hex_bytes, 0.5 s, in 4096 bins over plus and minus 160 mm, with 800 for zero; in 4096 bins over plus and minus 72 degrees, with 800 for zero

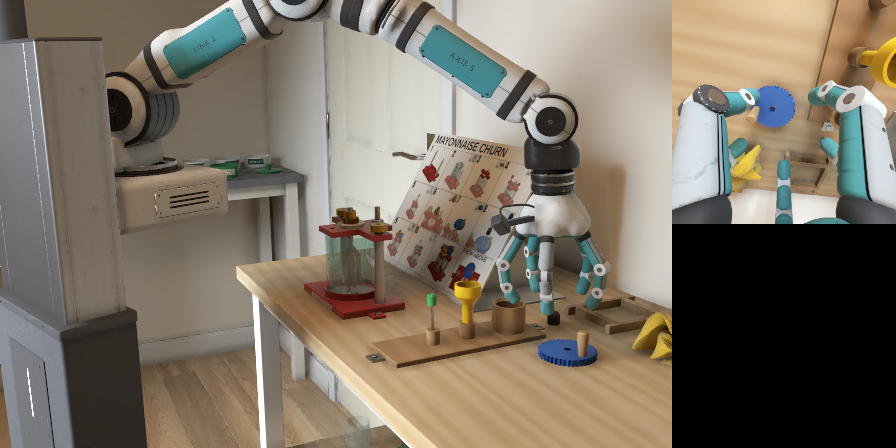R 307 344 1048, 4 100 -1, 42 0 91, 95, tips 0 -55 147, 53 -17 147, 33 45 147, -32 45 146, -53 -17 147. Base. Camera 1285, -1 22 98, 100 3 0

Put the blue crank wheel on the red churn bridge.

7127AB9C180B84880565B800800800800800800800800800800800800800800800800800800
